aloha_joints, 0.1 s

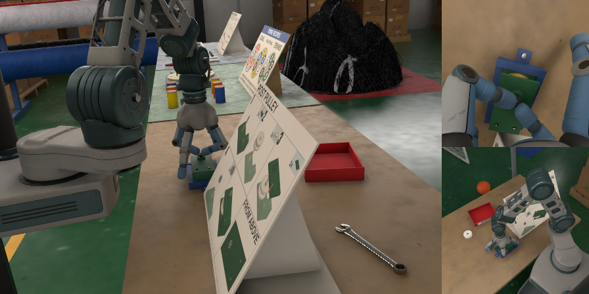R joints 41 -90 22 125 0 33 88, 397 132 41, 0 0 -100, 77 -64 0, 5, tips 0 -11 127, 108 0 150, 0 12 127, -109 0 150. Torso joints 582. Base. Camera 176 -928 471, 24 91 -35, 96 -28 -8
[0.710, -1.564, 0.390, 2.175, 0.003, 0.575, 1.543, 0.03, 0.000, -0.011, 0.127, 0.108, 0.000, 0.150, 0.000, 0.012, 0.127, -0.109, 0.000, 0.150, 0.582, 0.000, 0.000, 0.000]

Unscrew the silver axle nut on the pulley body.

[0.700, -1.553, 0.384, 2.185, 0.002, 0.570, 1.063, 0.00, 0.000, -0.009, 0.125, 0.105, 0.000, 0.152, 0.000, 0.008, 0.124, -0.103, 0.000, 0.154, 0.582, 0.000, 0.000, 0.000]
